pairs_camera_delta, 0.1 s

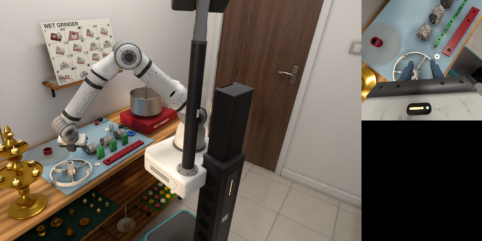R -474 134 1209, -9 50 86, 100 2 9, 44. Base. Camera 1611, 6 -89 -46

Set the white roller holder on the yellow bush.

position x=-22 y=+32 z=-32 rotation rx=-0.2 ry=-4.0 rz=-2.2
